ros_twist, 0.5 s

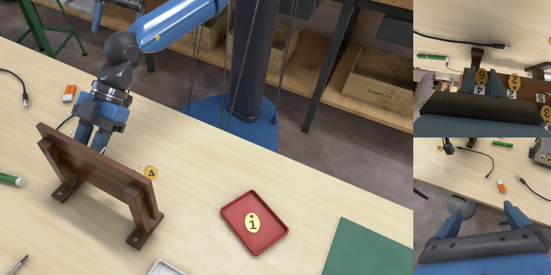R 491 -51 111, 66 26 -71, 57 -79 24, 94. L 779 185 62, 74 13 -66, -18 98 0, 30. Base. Camera 918 618 574, -50 -42 -76, -64 77 0

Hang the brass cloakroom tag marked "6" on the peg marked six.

right_twist: {linear: {x: 0.000, y: 0.000, z: 0.000}, angular: {x: 0.00, y: 0.00, z: 0.00}}
right_gripper: {position: 0.094}
left_twist: {linear: {x: -0.008, y: -0.002, z: 0.004}, angular: {x: 0.00, y: 0.00, z: 0.00}}
left_gripper: {position: 0.023}
cmd_vel: {linear: {x: 0.000, y: 0.000}, angular: {z: 0.000}}
